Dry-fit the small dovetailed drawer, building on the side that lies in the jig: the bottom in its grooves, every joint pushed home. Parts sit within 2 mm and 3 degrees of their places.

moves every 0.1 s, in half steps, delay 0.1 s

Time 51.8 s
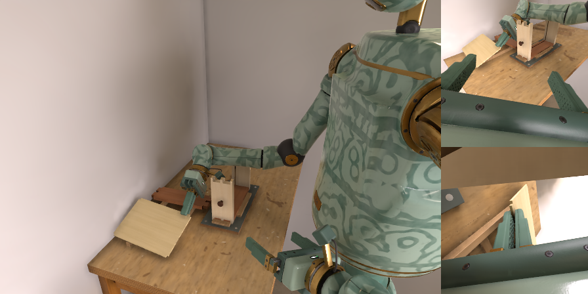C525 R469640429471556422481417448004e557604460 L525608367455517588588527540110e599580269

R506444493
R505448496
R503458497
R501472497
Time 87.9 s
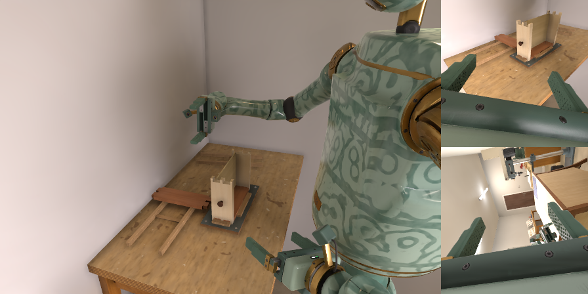C525 R479572443467499406498600499096e568582506 L525608367455517588588527540110e599580268

R489500511477522479500
R492500512479520478500
R492500512479520478500
R492502512479522478500
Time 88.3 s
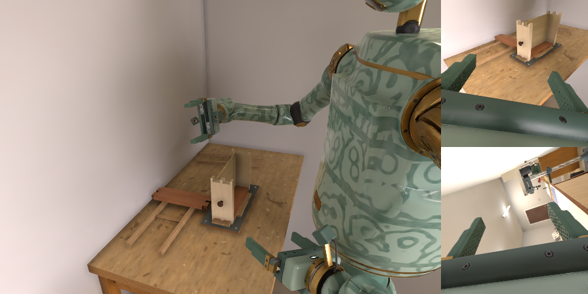C525 R476572445451490413513597482096e574586505 L525608367455517588588527540110e599580268

R492504512479522478500
R491506510481520477500
R491508510480520475500
R492508512483520477500
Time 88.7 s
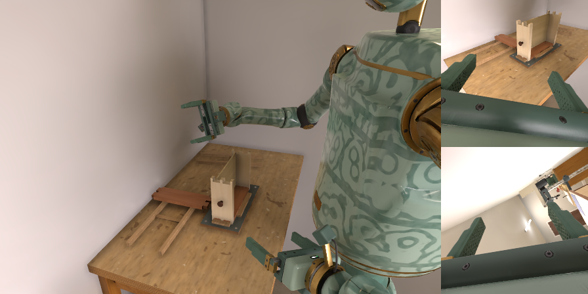C525 R474573448434487426526589462096e581588504 L525608367455517588588527540110e599580268

R496504508489512487500
hold
hold
hold
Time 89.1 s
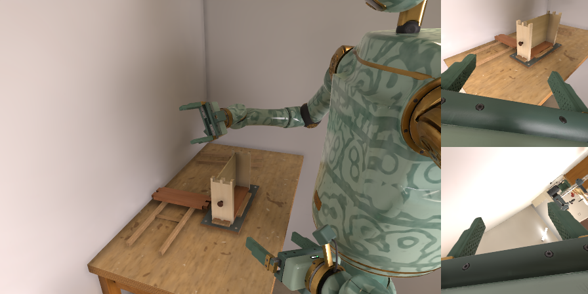C525 R473574449428488432530583454096e583587505 L525608367455517588588527540110e599580268

R497502503494508489500
R493508509485518478500
R493512511482520475500
R493512511481520473500
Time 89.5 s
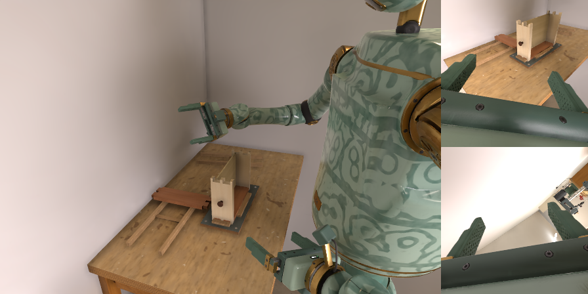C525 R472575451420492440535574443096e584583509 L525608367455517588588527540110e599580268

R493512509483520472500
R495514508486520473500
R495516510486520473500
R495518510485520471500
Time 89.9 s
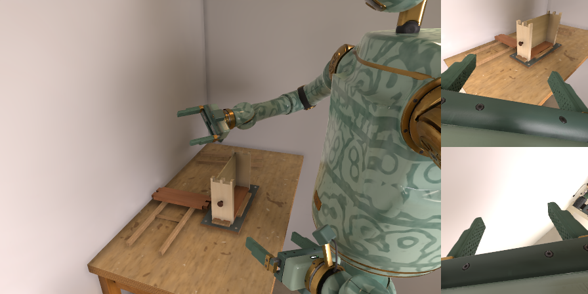C525 R470578453411503454539558429096e580570517 L525608367455517588588527540110e599580269

R495520510485518471500
R497520510487518471500
R497520510487520471500
R499520509487518471500
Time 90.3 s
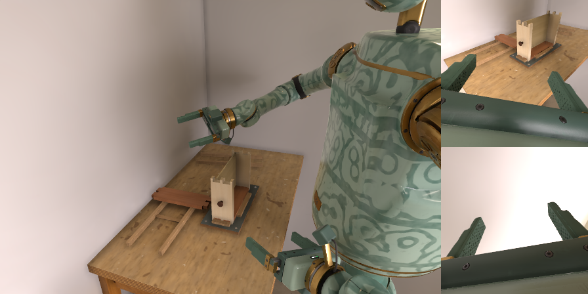C525 R469583455407518467538541417096e575562520 L525608367455517588588527540110e599580269

R498520507489518470500
R498522507489518470500
R500522506489518470500
R500522506489518470500
